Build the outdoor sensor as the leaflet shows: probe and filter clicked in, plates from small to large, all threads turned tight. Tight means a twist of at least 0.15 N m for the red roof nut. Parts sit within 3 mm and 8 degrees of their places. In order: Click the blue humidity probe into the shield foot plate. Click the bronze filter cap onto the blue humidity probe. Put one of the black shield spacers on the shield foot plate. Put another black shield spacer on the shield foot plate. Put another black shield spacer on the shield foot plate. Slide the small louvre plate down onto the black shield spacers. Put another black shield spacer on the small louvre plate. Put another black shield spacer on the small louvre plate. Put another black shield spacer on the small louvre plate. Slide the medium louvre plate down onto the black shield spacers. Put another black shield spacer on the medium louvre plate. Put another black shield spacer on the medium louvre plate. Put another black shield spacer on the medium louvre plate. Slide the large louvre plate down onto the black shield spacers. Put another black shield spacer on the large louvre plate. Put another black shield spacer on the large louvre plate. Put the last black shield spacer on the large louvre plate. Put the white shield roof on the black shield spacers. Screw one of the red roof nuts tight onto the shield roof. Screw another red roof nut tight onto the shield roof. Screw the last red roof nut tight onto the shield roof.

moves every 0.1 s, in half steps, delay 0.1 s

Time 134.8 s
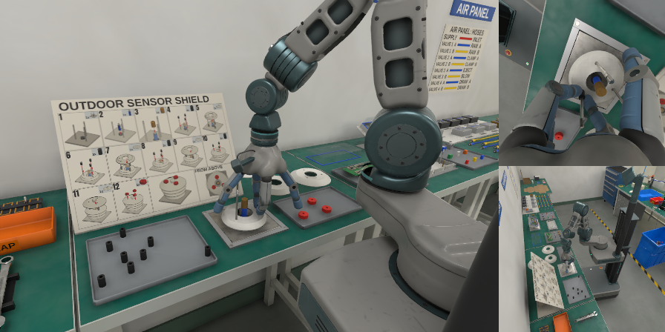C523 R512590403500600500480500598007t500487657i598500656m500513657r403500656e555471382

Rt500495500m500505500
Rt500491500i513500493m500509500r487500493
Rt500493500i515500491m500507500r485500492
Ri515500491r481500488
Ri513500490r484500489
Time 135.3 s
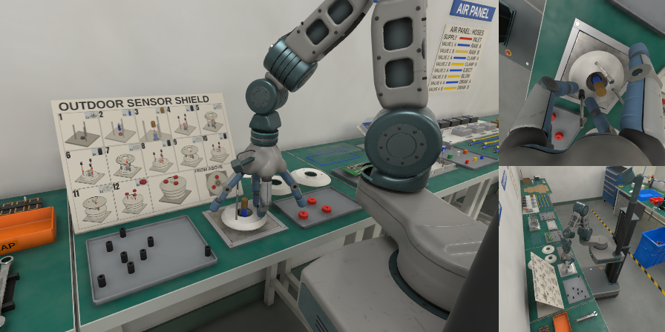C523 R512590403500600500480500598024t500478657i609500650m500522657r392500650e555471382

Ri512500490r488500490
R500494500i509500492
R500474500i506500495r496500496
R500448500
R502422499
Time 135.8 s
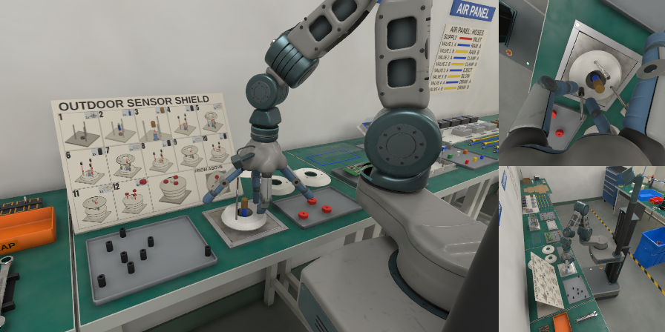C523 R512586403500600500480500598026t500478657i623500639m500523657r377500639e557470381

R497408499
R487426493499498498500
R470454484499494498500
R441482470499490498500
R416498459500486500500
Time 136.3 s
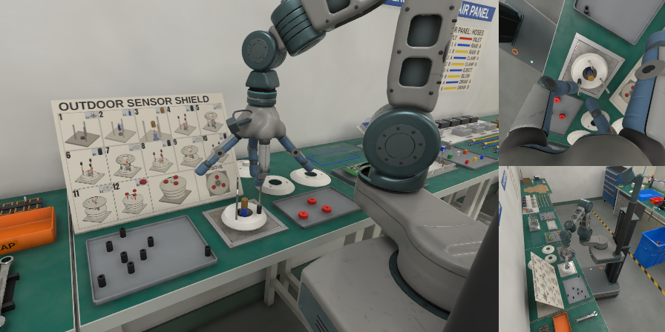C523 R507568401500600500477500597026t500478657i624500638m500523657r376500638e567469375

R404506452500482500500e423506507
R401506451500482500500e419510502
R403504451500482500500
R400504449501482502500
R403506451501482502500
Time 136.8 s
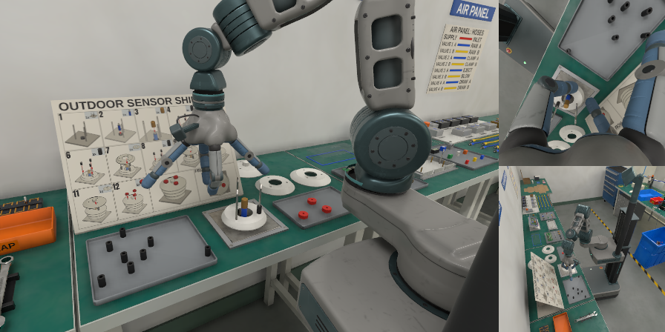C523 R482569388501600500462500592026t500478657i624500638m500523657r376500638e546471375

R405508452501484502500
R408520453498484501500
R418538458498484501500
R444562474501490502500
R471578486501494502500
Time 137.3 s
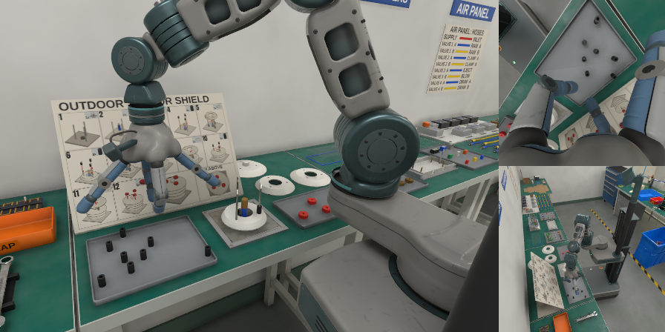C523 R458576376501600500449501586026t500478657i624500638m500523657r376500638e523477371

R490574495
R500558500
R503532501
hold
hold
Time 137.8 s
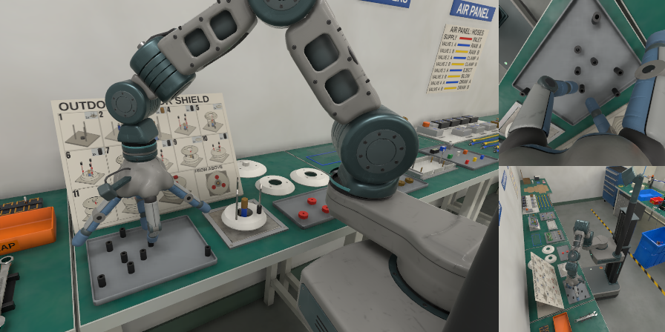C523 R455590375501600500447500585026t500478657i624500638m500523657r376500638e513483370

hold
R500512500t500503500m500496500
R500524500
R500526500t500503500m500496500
R500520500t500504500m500496500
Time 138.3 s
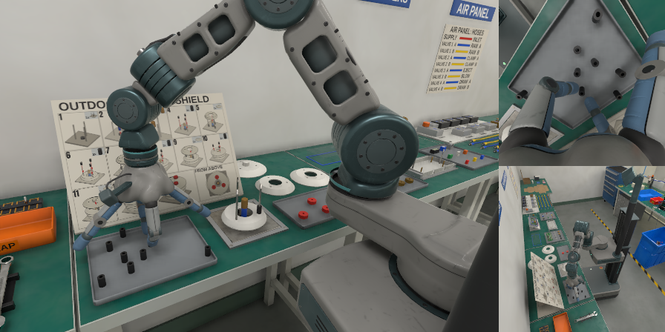C523 R455594375501600500447500585020t500480657i624500638m500520657r376500638e512484370

R502510499m500496500
Rt500504500m500496500
R500500500t500504500m500495500
R501496502m500495500
R501476502t500504500m500495500
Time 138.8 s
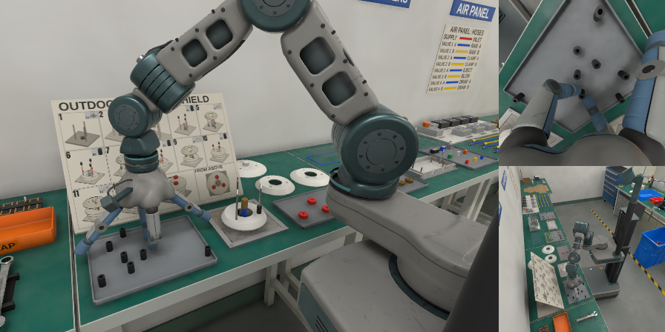C523 R455596375500600500447500585010t500485657i624500638m500514657r376500638e511485370

R503448501t500501499m500497498
R515422508500494500500t500505497i496500503m500492495r502500502
R534410515500488500500t500508495i493500506m500486491r506500505
R561422527500480500500m500486492r507500506
R581442538500472500500t500508496i493500505r507500506
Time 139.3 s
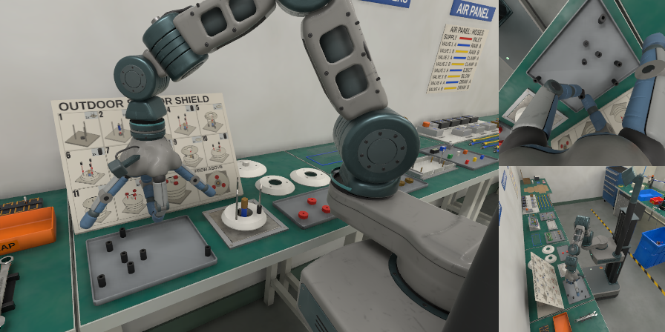C523 R460578377499600500442500582006t500487656i620500642m500512657r379500641e521478371

R591458543499466498500i493500505r507500505
R598468545499464498500i493500505r507500505
R598472545499466498500i493500505r507500505
R598474545499466498500t500508496i493500505r507500505
R588478542499468498500i493500504r507500505
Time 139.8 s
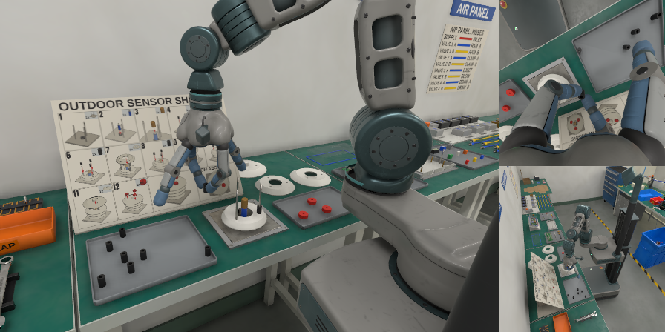C523 R485568388499600500420499560006t500487656i610500649m500512657r389500649e546471375

R573486534499474498500i493500504
R544506522501484497500i492500504r502500501
R519526509i493500504r498500498
R505522503499498498500
R501508502500500500500r501500501
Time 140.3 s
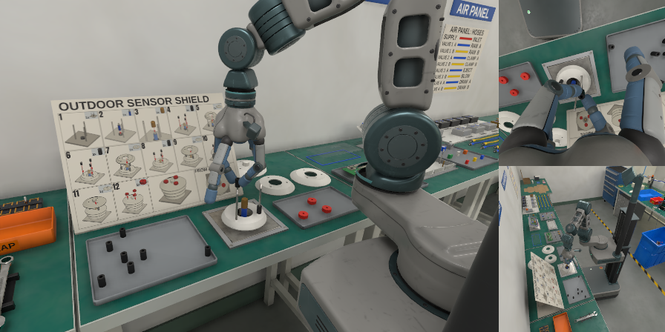C523 R499569394500600500411500546006t500487656i599500655m500512657r394500652e560469376

Rr506500503
R499500498
Ri499500500r501500500
Rr502500501
Rr504500502
R500502500
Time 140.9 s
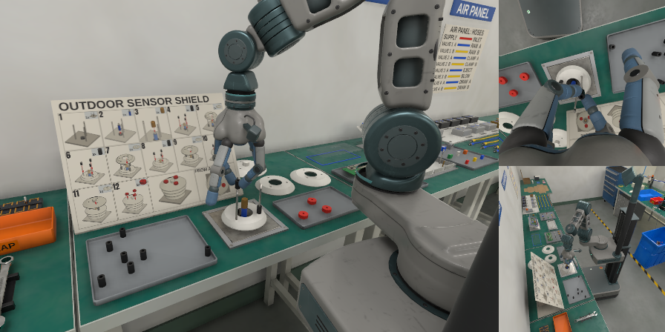C523 R499569395500600500411500546006t500487656i597500656m500512657r398500654e559469376

R500506500
R500508500
R500508500
R500508500
R500506500
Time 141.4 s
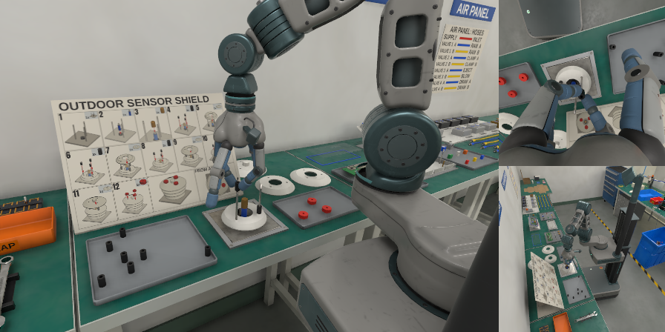C523 R499571395500600500411500546006t500487656i597500656m500512657r402500656e558469377

hold
hold
hold
R500522500
R500548500
R500568500
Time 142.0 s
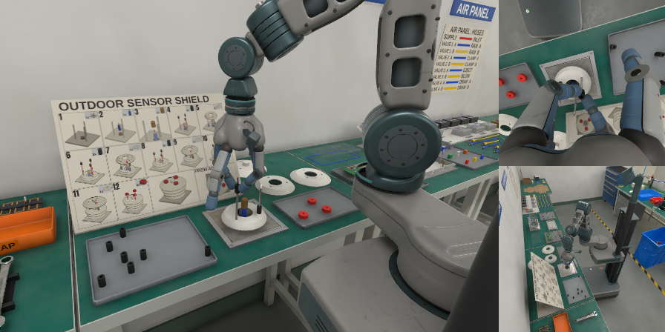C523 R499573394500600500411500546006t500487656i597500656m500512657r402500656e557469377

R500572500
R500558500
R500538500e481512512
R502516499
R503504501
